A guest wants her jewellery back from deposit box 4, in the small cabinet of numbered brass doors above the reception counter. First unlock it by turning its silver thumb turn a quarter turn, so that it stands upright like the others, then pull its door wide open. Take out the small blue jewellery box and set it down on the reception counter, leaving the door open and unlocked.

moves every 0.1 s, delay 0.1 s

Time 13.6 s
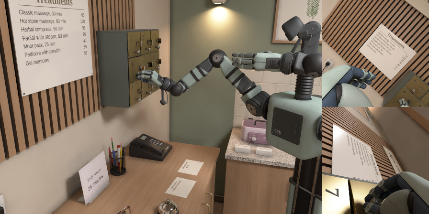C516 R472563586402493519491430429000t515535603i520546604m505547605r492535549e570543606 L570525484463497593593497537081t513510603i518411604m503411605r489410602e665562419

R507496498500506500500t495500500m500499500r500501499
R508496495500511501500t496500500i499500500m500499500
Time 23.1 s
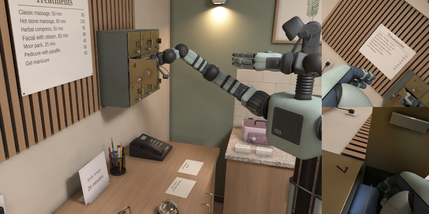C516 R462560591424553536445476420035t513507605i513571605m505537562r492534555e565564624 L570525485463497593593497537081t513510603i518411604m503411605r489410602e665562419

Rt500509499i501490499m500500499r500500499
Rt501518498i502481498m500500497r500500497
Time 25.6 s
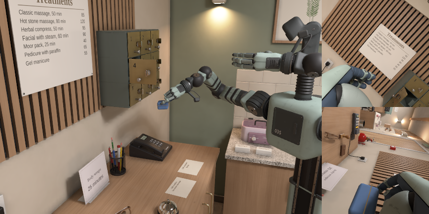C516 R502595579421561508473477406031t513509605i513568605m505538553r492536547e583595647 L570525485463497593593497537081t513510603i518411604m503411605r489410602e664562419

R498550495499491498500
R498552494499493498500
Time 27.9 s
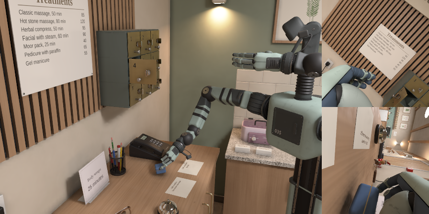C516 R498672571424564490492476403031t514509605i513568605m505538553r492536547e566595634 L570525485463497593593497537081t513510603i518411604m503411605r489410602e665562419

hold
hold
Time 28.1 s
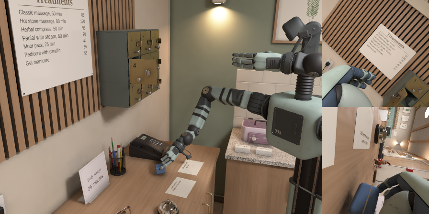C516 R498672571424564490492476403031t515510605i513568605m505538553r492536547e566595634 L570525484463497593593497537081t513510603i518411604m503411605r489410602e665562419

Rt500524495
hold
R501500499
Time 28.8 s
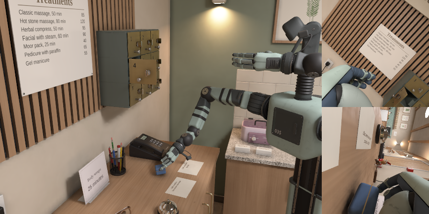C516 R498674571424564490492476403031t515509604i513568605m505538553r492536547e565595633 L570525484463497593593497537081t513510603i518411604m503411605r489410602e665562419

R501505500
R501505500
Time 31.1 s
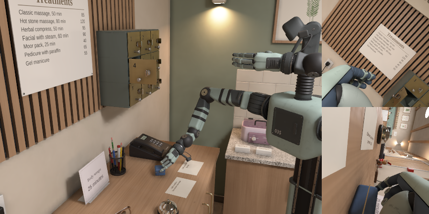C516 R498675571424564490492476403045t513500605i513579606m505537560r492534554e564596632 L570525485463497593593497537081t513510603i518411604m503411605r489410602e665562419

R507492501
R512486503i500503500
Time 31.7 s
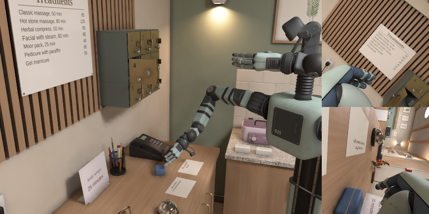C516 R504667572424564491491476403055t513493604i513585605m505537562r492534555e577597643 L570525484463497593593497537081t513510603i518411604m503411605r489410602e665562419

R516457502
R511468502501500500500
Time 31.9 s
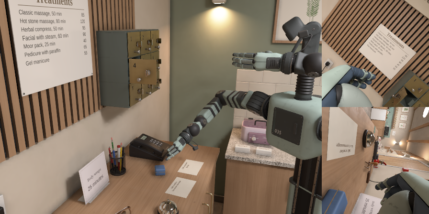C516 R508657572424564490492475403055t513493604i513584605m505537562r492534555e590606649 L570525485463497593593497537081t513510603i518411604m503411605r489410602e665562419

R506481501501500500500
R503491501
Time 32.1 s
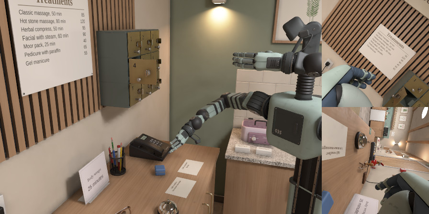C516 R510650573424564490492476403055t513493604i513584605m505537562r492534555e595609650 L571525485463497593593497537081t513510603i518411604m503411605r489410602e665562419

hold
R501499500
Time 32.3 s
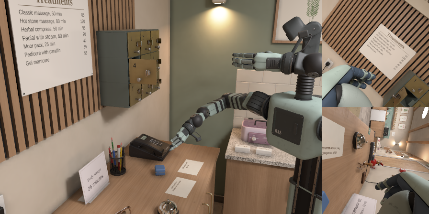C516 R510648573424564490492476403055t513493604i513584605m505537562r492534555e596609651 L570525484463497593593497537081t513510603i518411604m503411605r489410602e664562419

hold
hold
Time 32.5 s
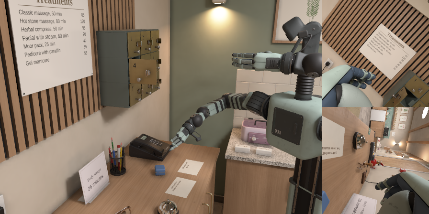C516 R511648573424564490492476403055t513493604i513584605m505537562r492534555e596609651 L570525485463497593593497537081t513510603i518411604m503411605r489410602e664562419

hold
hold
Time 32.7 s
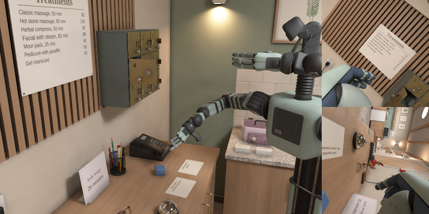C516 R510648573424564490492476403055t513493604i513584605m505537562r492534555e596609651 L570525485463497593593497537081t513510603i518411604m503411605r489410602e664562419

hold
hold
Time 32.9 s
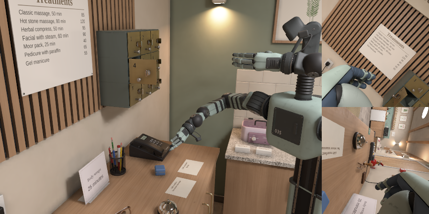C516 R510648573424564490492476403055t513493604i513584605m505537562r492534555e596609651 L570525484463497593593497537081t513510603i518411604m503411605r489410602e664562419

hold
hold
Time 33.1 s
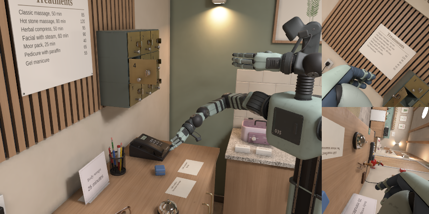C516 R510648573424564490492476403055t513493604i513584605m505537562r492534555e596609651 L570525485463497593593497537081t513510603i518411604m503411605r489410602e664562419

hold
hold
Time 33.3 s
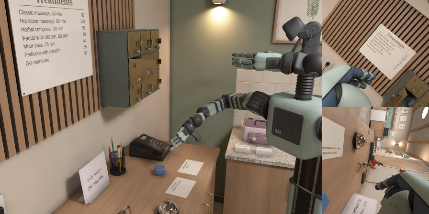C516 R510648573424564490492476403055t513493604i513584605m505537562r492534555e596609651 L570525485463497593593497537081t513510603i518411604m503411605r489410602e664562419

done
